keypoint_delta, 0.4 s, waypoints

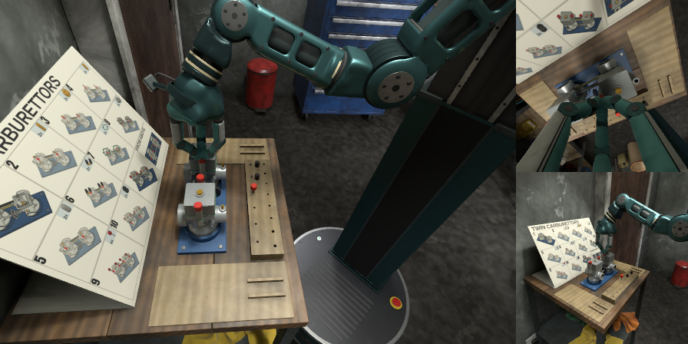R -83 373 409, 0 100 0, 81 0 59, 0, tips 0 -7 153, 7 4 153, -6 3 152. Base. Camera 520, 5 72 69, 100 -8 0

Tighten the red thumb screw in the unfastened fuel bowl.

R500506499492500503506501498t500516492i483490489m517490491 B500500500
